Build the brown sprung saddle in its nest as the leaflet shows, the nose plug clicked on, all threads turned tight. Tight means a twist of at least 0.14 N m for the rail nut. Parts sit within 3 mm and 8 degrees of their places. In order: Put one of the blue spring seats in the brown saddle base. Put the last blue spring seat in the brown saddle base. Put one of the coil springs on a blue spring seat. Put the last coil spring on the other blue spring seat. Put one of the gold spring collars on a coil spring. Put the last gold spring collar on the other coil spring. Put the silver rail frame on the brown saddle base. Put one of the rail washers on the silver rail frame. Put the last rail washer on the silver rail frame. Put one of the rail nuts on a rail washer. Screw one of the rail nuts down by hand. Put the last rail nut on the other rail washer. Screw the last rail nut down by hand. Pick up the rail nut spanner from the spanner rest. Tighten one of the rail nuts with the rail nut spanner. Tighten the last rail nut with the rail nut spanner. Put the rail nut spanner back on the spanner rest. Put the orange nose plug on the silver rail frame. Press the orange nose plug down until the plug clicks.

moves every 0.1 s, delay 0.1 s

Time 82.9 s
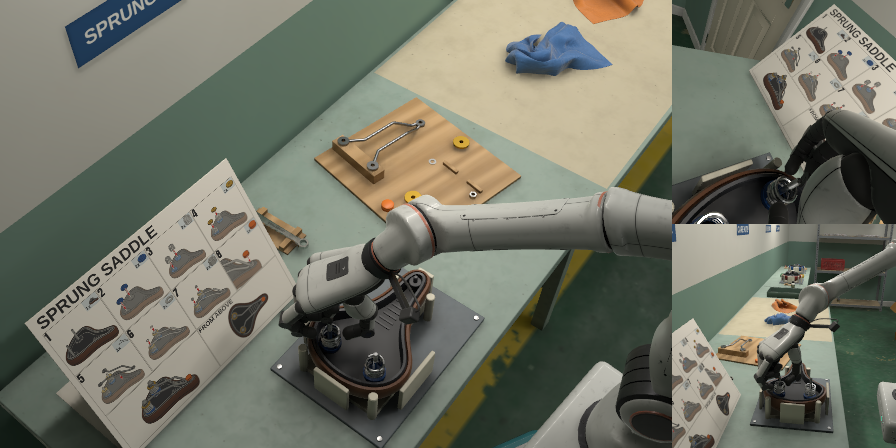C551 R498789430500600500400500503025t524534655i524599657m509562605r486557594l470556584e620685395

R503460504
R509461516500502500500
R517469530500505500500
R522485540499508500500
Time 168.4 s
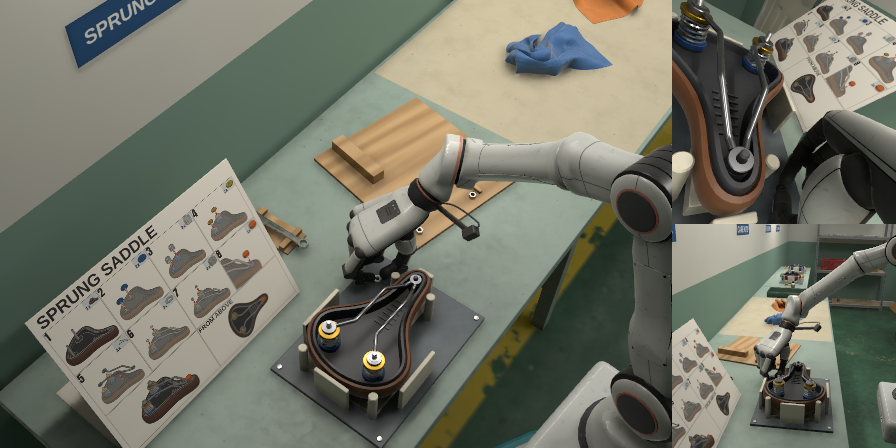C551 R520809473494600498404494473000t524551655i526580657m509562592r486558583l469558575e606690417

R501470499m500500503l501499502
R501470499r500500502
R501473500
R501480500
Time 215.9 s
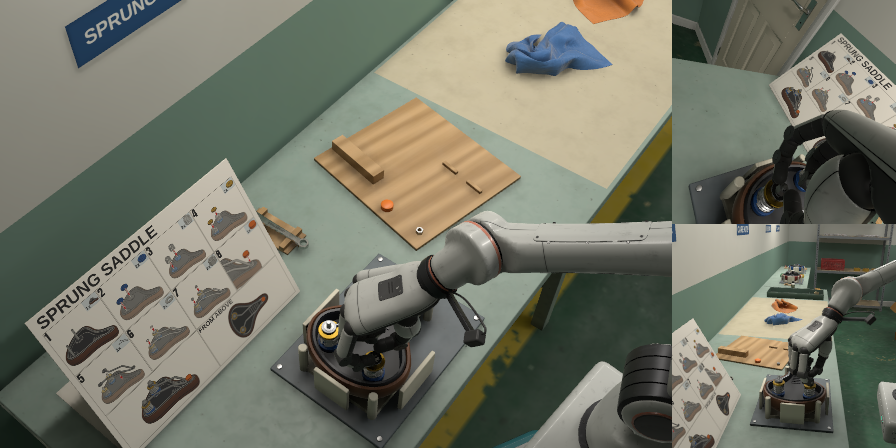C551 R516784416496600500400496499000t513557654i536576656m509563606r487558595l470557585e643688386

Rt507500499i496500499
Rt508500499i495500499
Rt509501498i495499498
Rt509502498i495499498
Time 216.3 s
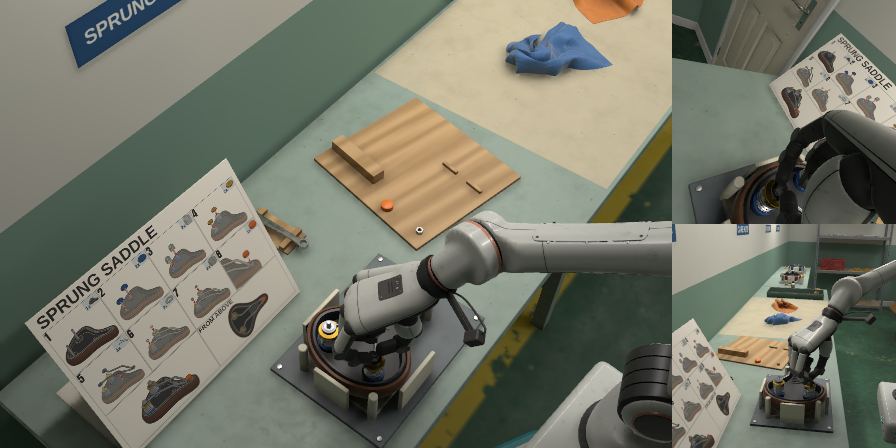C551 R516784416496600500400496499000t519553654i530580657m509563606r487558595l470557585e643687386

Rt507503498i496498498
Rt506503499
Rt503498500i499502500
Rt502495500i499505500
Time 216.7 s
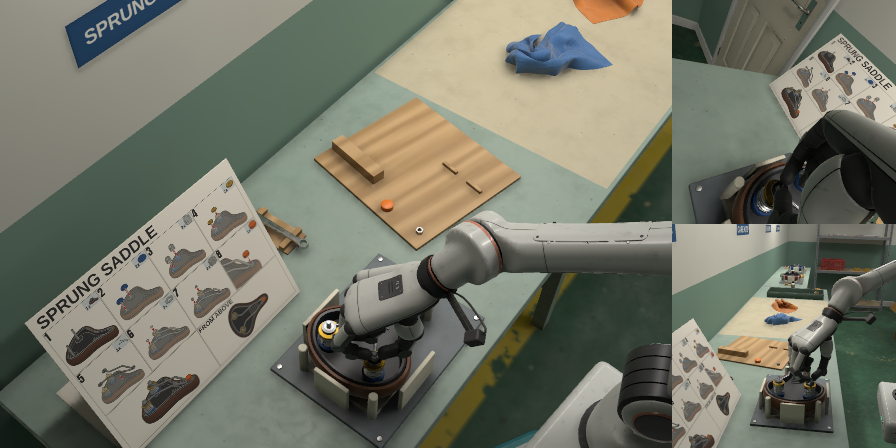C551 R516784416496600500400496499000t526552654i526581656m509563606r487558595l470557585e643688386

Rt500495500i500505500
Rt494498500i504503500
Rt489502500i510499500
Rt486506500i512495500
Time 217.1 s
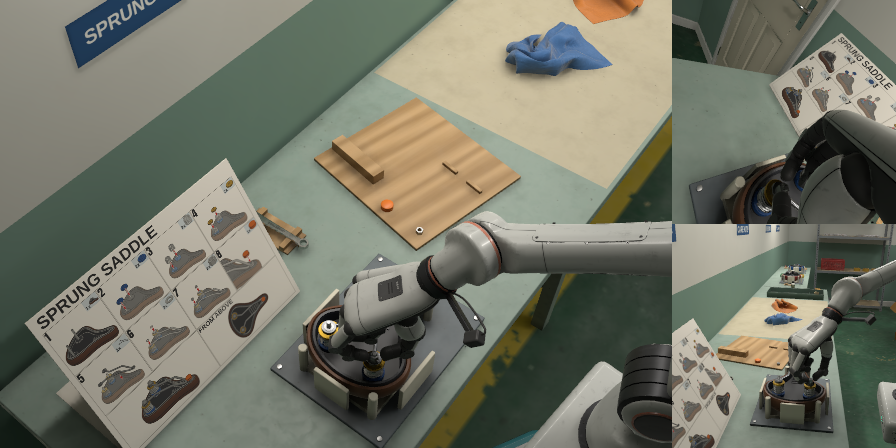C551 R516784416496600500400496499005t520548654i531586656m509563606r487558595l470557585e643688386

Rt490507500i509493500
Rt496507500i503494500
Rt502506499i498494499
Rt505506499i496494499
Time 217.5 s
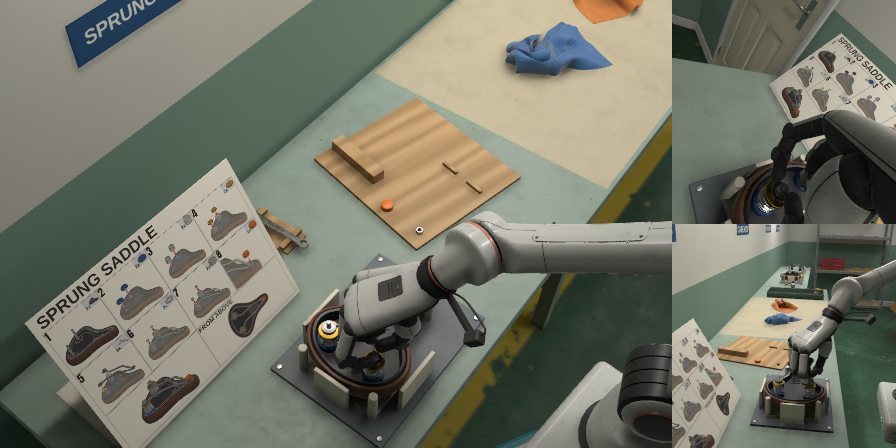C551 R516784416496600500400496499000t511557654i538578656m509563606r487558595l470557585e643687386

Rt505503500
Ri497499499
Rt505501499
Rt506500499i496500499
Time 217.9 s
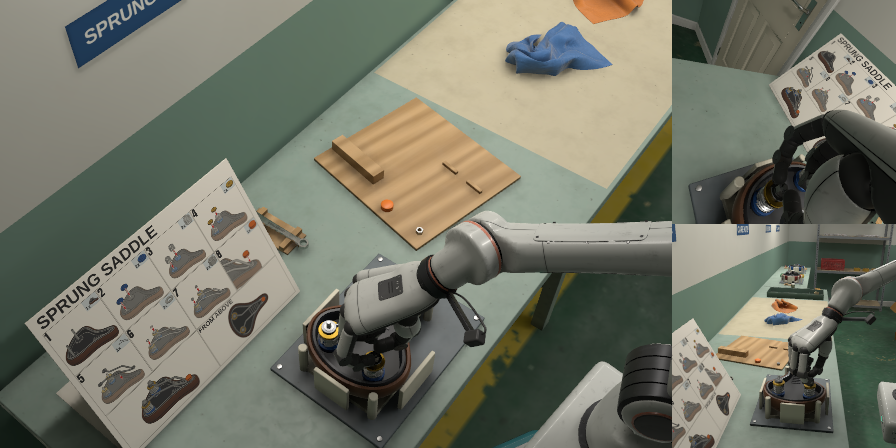C551 R516784416496600500400496499000t513557654i535577656m509563606r487558595l470557585e643688386

Rt508500498i496500498
Rt509501498i495500498
Rt509502498i495499498
Rt508502499i495498499
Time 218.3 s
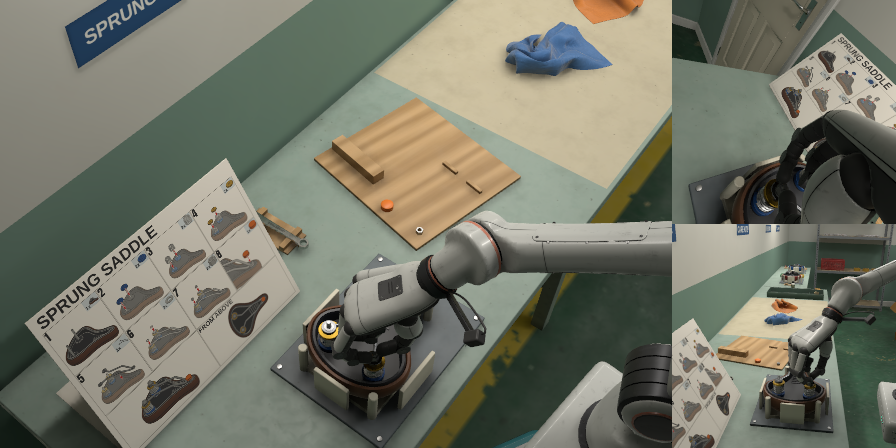C551 R516784416496600500400496499000t519553654i531580656m509563606r487558595l470557585e643688386

Rt506503499
Rt503499500i498501500
Rt502496500i499504500
Rt501495500i499505500
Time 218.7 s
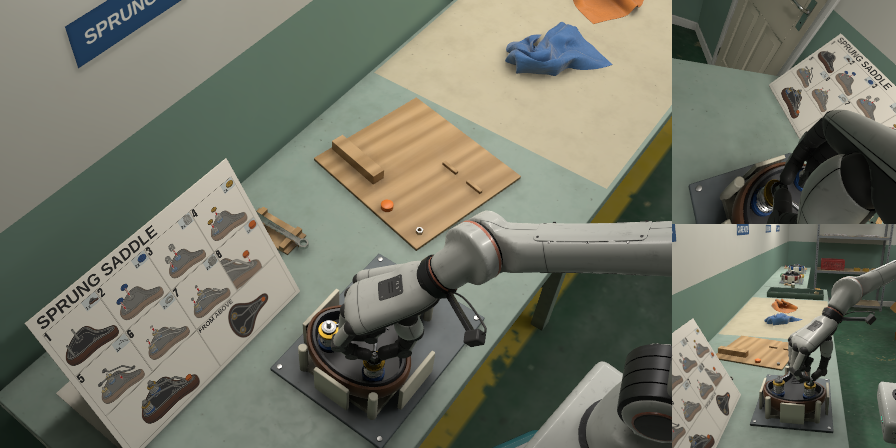C551 R516784416496600500400496499001t525551654i526582656m509563606r487558595l470557585e643688386

Rt497496500i502504500
Rt491500500i507501500
Rt487505500i512496500
Rt488507500i511494500
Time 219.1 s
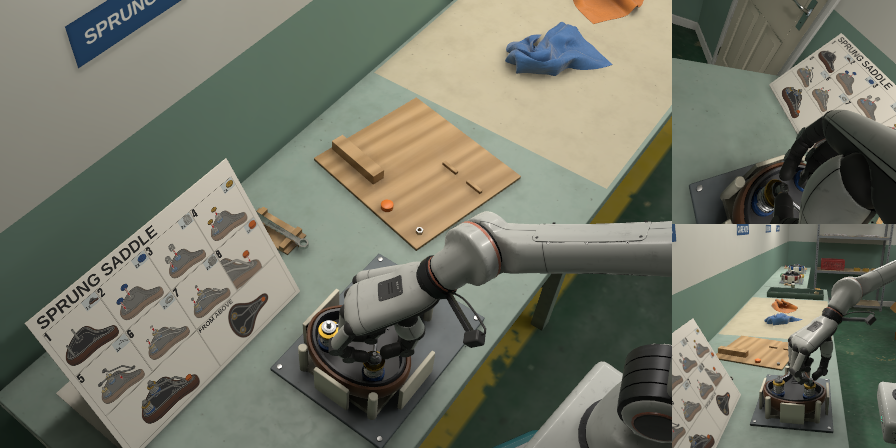C551 R516784416496600500400496499005t519548654i531586656m509563606r487558595l470557585e643688386

Rt494507500i506494500
Rt500506499i500494499
Rt504506499i497494499
Rt505505499i496495499
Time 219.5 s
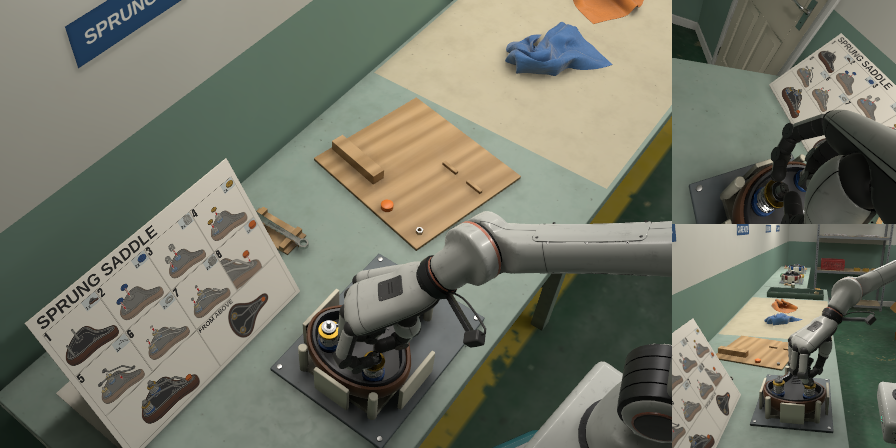C551 R516784416496600500400496499000t512557654i538577656m509563606r487558595l470557585e643687386

Rt504502500i497498499
Rt504501499i497499499
Rt506501499i497500499
Rt507500499i496500499
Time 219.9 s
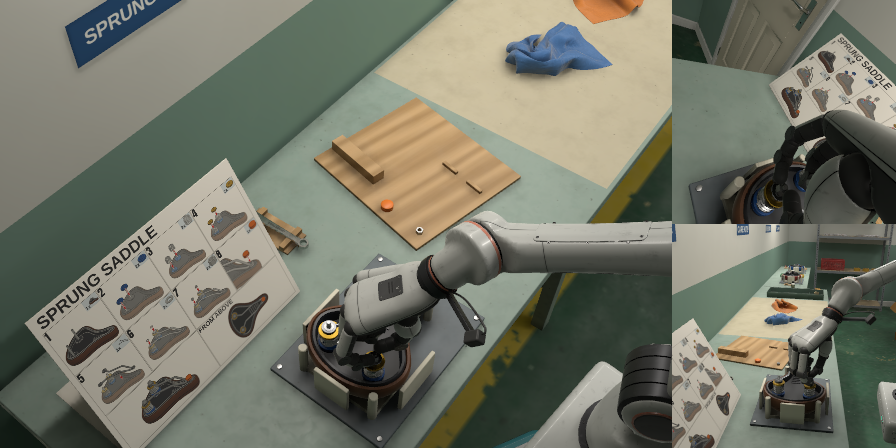C551 R516784416496600500400496499000t514556654i535577656m509563606r487558595l470557585e643688386

Rt508500498i495500498
Rt509501498i495499498
Rt509502498i495499498
Rt507503499i496498499
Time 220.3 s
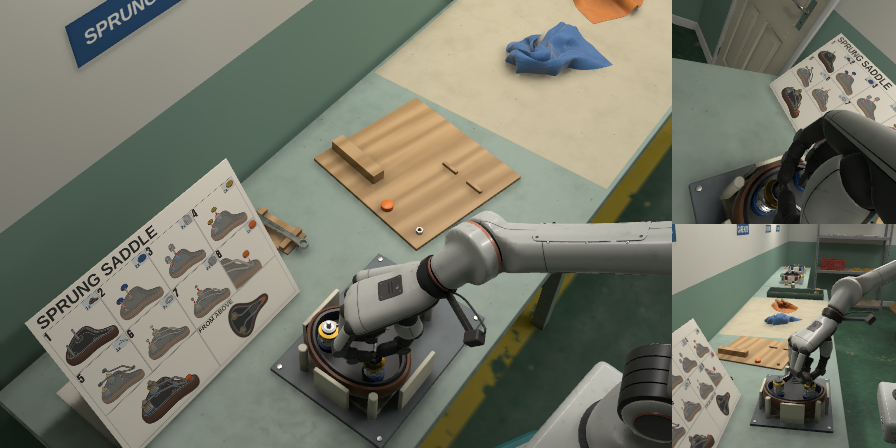C551 R516784416496600500400496499000t522552653i528581656m509563606r487558595l470557585e643688386

Rt505503499
Rt502498500i498503500
Rt502495500i499506500
Rt499495500i500505500
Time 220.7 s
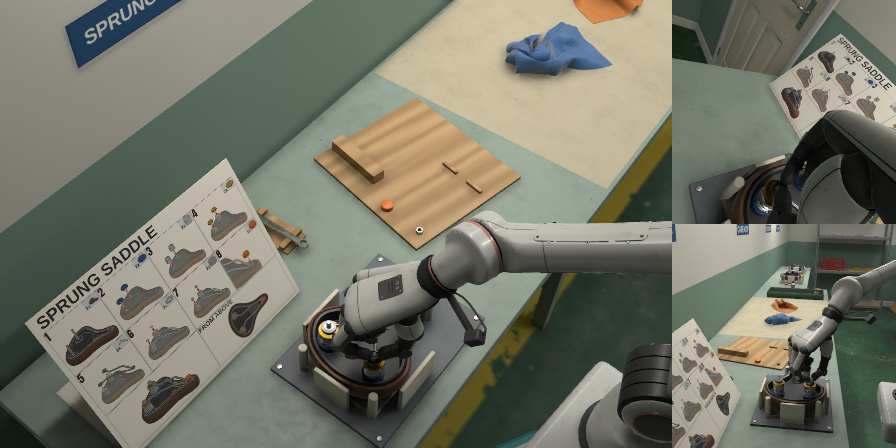C551 R516784416496600500400496499002t526550654i525583656m509563606r487558595l470557585e643688386

Rt494498500i506502500
Rt488503500i511497500
Rt486507500i512494500
Rt490507500i507494500
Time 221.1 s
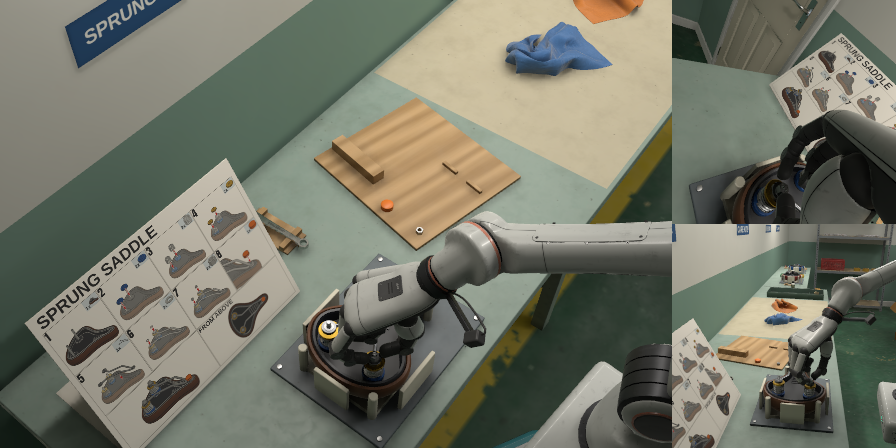C551 R516784416496600500400496499001t514551654i536583656m509563606r487558595l470557585e643688386

Rt497506500i502494500
Rt503506500i498494499
Rt505505499i496494498
Rt505503500i497497499
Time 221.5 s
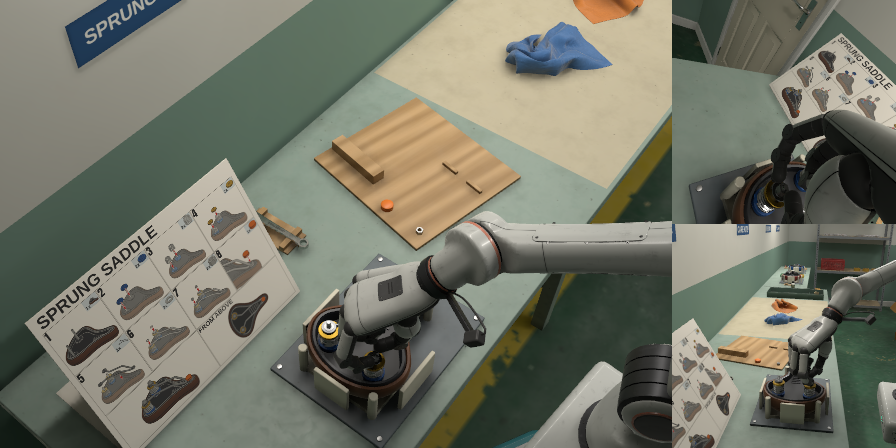C551 R516784416496600500400496499000t512558654i537575655m509563606r487558595l470557585e643688386

Rt505502499i498499499
Rt506501499i497500499
Rt507500499i496500499
Rt508500498i495500498
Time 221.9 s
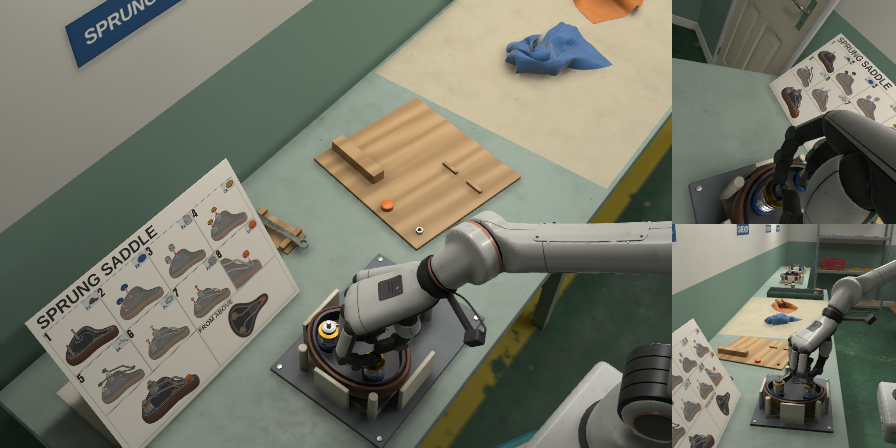C551 R516784416496600500400496499000t515555655i534578656m509563606r487558595l470557585e643688386

Rt508501498i494500498
Rt508502498i494499498
Rt508503499
Rt506503499
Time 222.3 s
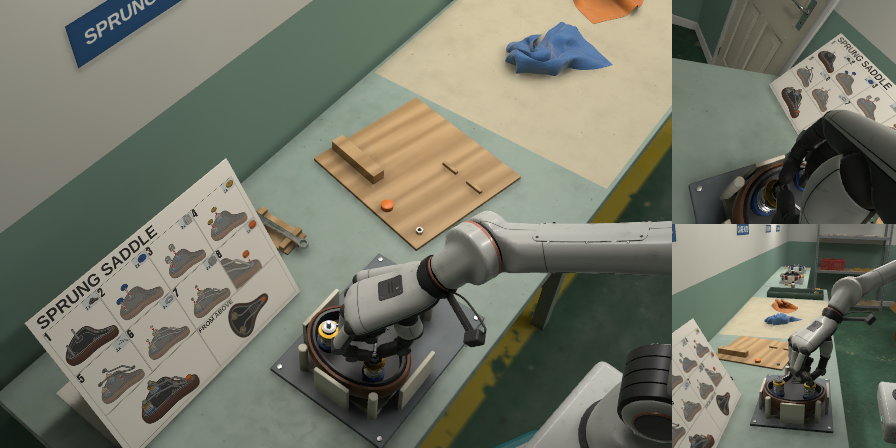C551 R516784416496600500400496499000t523552654i527581656m509563606r487558595l470557585e643688386

Rt503499500i499502500
Rt502496499i499505500
Rt501495499i499505500
Rt496497500i503503500
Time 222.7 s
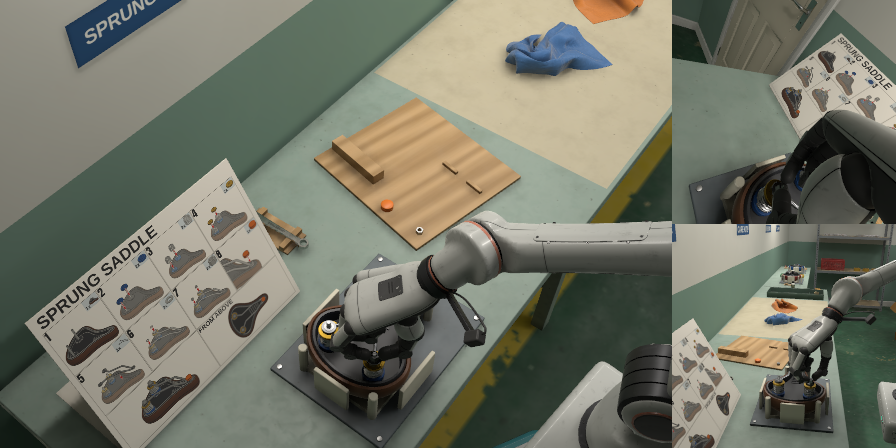C551 R516784416496600500400496499004t526549653i526585656m509563606r487558595l470557585e643688386

Rt490501500i509499500
Rt486505500i512495500
Rt488507500i510494500
Rt495506500i504494500
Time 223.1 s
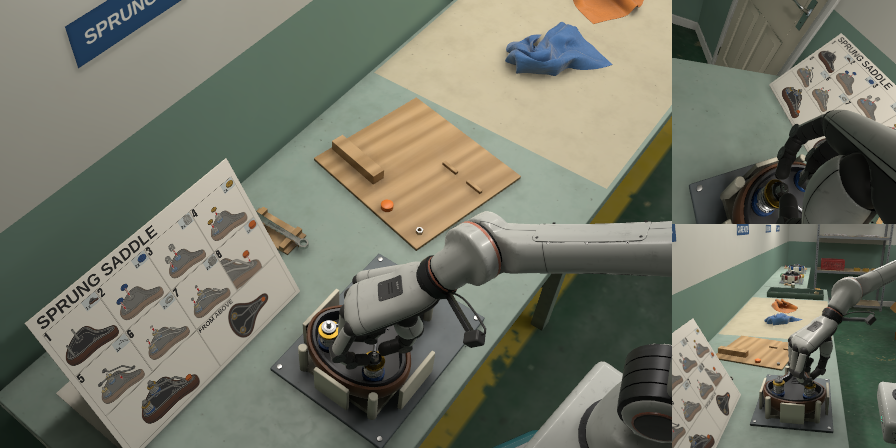C551 R516784416496600500400496499000t512552653i538581656m509563606r487558595l470557585e643687386

Rt501506500i499494499
Rt505506500i496494499
Rt505504500
hold
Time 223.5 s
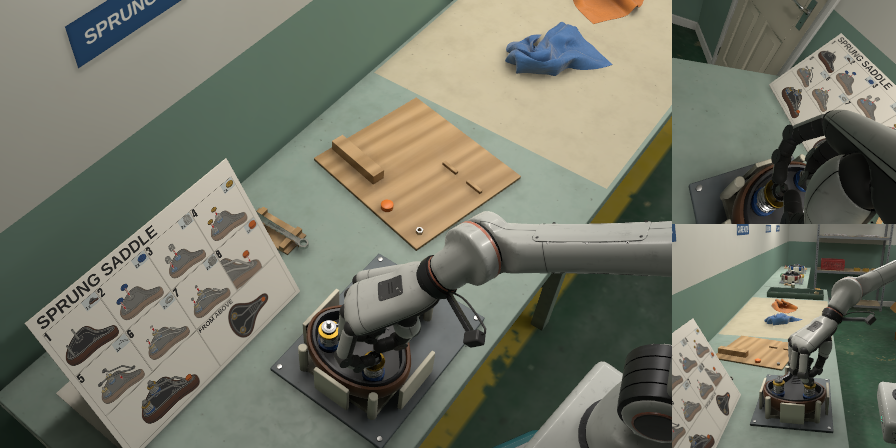C551 R516784416496600500400496499000t512558654i537575656m509563606r487558595l470557585e643688386

Rt505501499i497499499
Rt506500499i496500499
Rt507500498i495501498
Rt508501498i495500498
